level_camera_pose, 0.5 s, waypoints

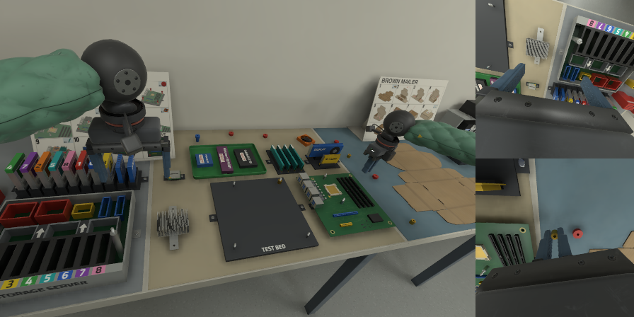R 584 534 663, -1 100 0, 88 1 48, 12. L -163 355 347, 1 100 0, -97 1 -24, 110. Base. Camera 1380, 9 64 77, 99 -14 0
R646634416499600500588501548012 L459589337501600500403501476110 B500500500

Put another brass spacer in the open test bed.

R628621398499600500588501548009
